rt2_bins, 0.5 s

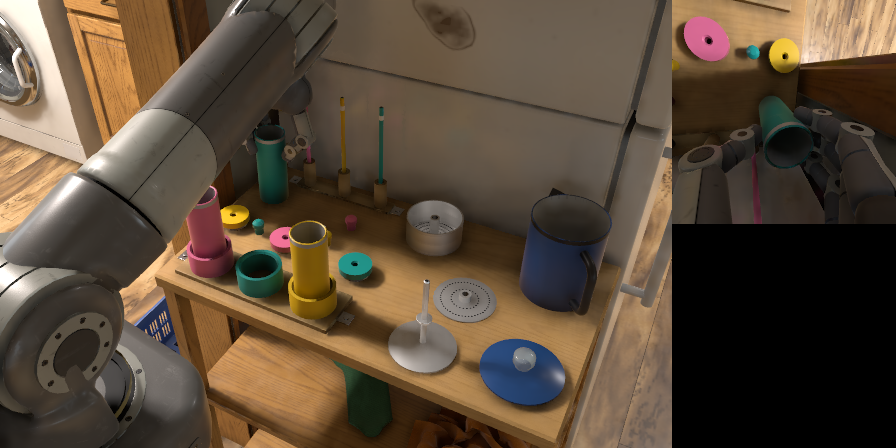R 715 341 130, -3 28 -96, -13 95 28, 53, tips 0 -39 175, 30 21 178, 0 37 178, -30 20 177. Base. Camera -95 -447 823, 61 48 -62, 60 -80 -3

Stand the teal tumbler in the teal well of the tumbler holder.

0 105 112 172 128 128 128 191 128 129 128 128 127 128 128 127 128 128 128 128 128 128 128
